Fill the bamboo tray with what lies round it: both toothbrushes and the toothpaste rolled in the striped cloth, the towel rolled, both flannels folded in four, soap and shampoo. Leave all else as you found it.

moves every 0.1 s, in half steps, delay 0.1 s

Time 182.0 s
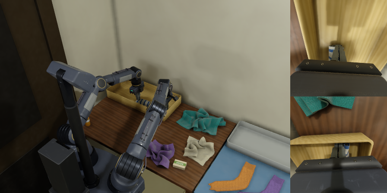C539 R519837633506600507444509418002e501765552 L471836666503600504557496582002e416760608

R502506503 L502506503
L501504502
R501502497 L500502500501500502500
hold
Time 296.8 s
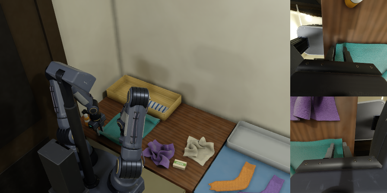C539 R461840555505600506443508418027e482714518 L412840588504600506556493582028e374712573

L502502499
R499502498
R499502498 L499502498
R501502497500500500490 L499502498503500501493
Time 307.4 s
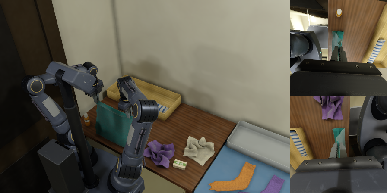C539 R465782560501600503443503418008e491706487 L415780594502600503556496582005e355708543

R538556551 L536554553505500497500
R539558553505500497500 L538558554505500497500
R540560555 L539562556505500497500
R539558553505500497500 L538558554505500497500
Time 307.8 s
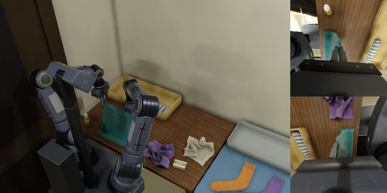C539 R473793571503600506444506418008e492708497 L423792605504600505556493582005e363708555

R539558553507500495500 L538556554507500495500
R540560555507500495500 L539558556507500495500
R539558556507500495500 L540558558508500497500
R542558556507500495500 L540558558508500497500
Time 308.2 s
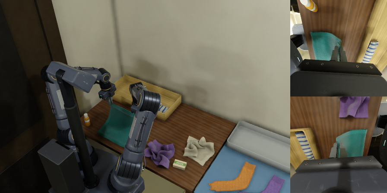C539 R481806583506599509444510418008e494713509 L431804617507599508556489582005e372711569

R539554553507500495500 L538554554507500495500
R536552548507502495500 L534550549507500495500
R534548545507500495500 L532546546507500495500
R531542542507500495500 L528542541507500495500
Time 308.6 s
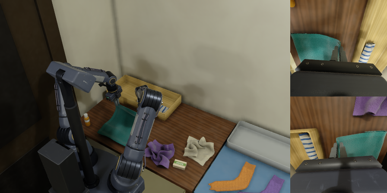C539 R489818594508599513444515419008e496720520 L439816629509599512556485582005e381716581

R530540540507500495500 L527540539507500495500
R526538538505500497500 L526538538508500497500
R527538535505500497500 L526536538508500497500
R526536533507500495500 L524534532507500495500
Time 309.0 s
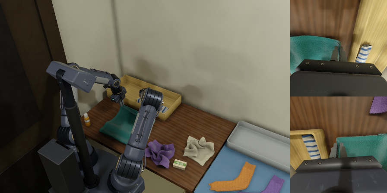C539 R495827603511598516445519419008e497726528 L445825637511598516556481581005e387722589

R522530528 L521530530
R515520519503500498500 L515520521505498497500
R511514512503502498500 L509512513
L505504504
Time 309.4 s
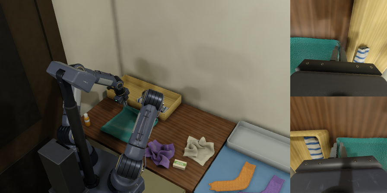C539 R499834609512597519445522420008e498732534 L449832644513597518555477580005e392727594

R500500500502500499500
hold
L499498498
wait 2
R501500497503500498500 L499500498505500497500
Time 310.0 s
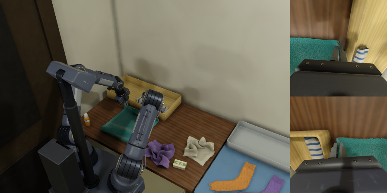C539 R500834610513597520445524420008e498732534 L450833645514597519555476580005e393728595

R499500496508500494500 L499500498510500493500
R499500496515500487500 L498502497518502490500
R501502494520500484500 L498502497523502487500
R501504494523500484500 L495504496523500484500
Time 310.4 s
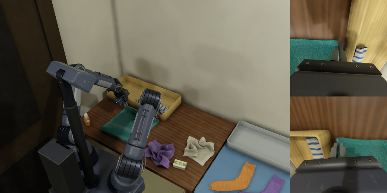C539 R500835610519594527447533422007e495730534 L450833645519594527554467578005e392726593

R501504494521500485500 L496504498521500485500
R501502494516500489500 L498504497518500487500
R501500494512500492500 L498500497513500491500
hold
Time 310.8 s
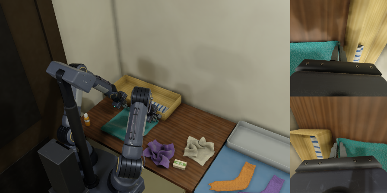C539 R500836610527588540450548428007e484726534 L449835644528587540550452572005e396722588

hold
hold
R502502499501502497500 L500502500503500501500
R503504501502502496500 L501504502
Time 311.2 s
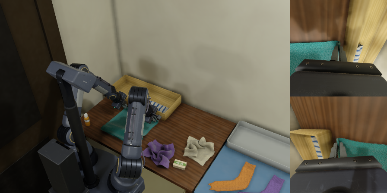C539 R499836609528587541451550429007e481725534 L449835644529586541549450571005e398721586

R505508504504500495500 L502510503504500499500
R506508505505500497500 L502512506505498497500
R506510505505500497500 L503514505507498495500
R507510503505500494500 L503512505508500497500
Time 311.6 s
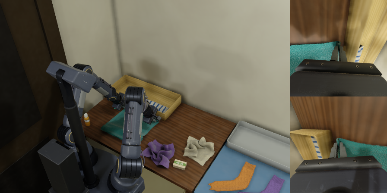C539 R500838611530585544452553430007e477726536 L450837645530585543548447570005e404722585

R507508503 L502508503506500498500
R504506502502502496500 L501506504
R504502499502502499500
hold
